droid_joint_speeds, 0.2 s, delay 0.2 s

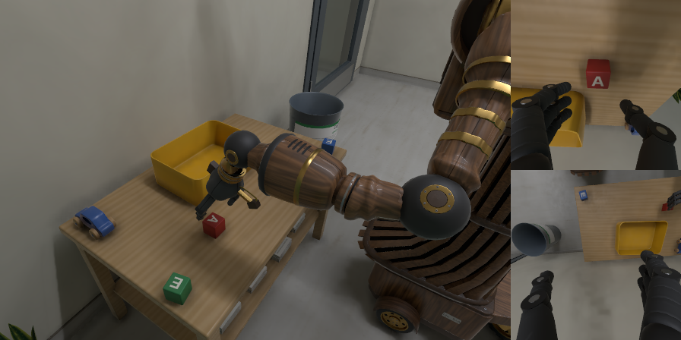R joints 111 -23 2 9 -112 -65, 662 42 1064, 0 0 -100, 0 100 0, 126, tips 0 -75 145, 23 74 147, 0 74 147, -23 74 147. L joints -2 53 93 -127 65 89, 533 529 600, 42 -2 -91, 6 100 0, 74, tips 0 46 145, 23 -45 146, 0 -45 146, -23 -45 146. Torso joints 535. Camera 139 953 1154, 42 -67 -61, -84 -55 2

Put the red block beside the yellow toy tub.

[-0.25, 0.00, 0.44, -0.09, -0.22, 0.03, 0.00, 0.000, 0.000, 0.000, 0.000, 0.000, 0.000, 0.000, 0.000, 0.000, 0.000, 0.000, 0.000, 0.04, -0.04, -0.05, -0.01, 0.02, -0.05, 0.41, 0.000, 0.000, 0.000, 0.000, 0.000, 0.000, 0.000, 0.000, 0.000, 0.000, 0.000, 0.000, 0.000]
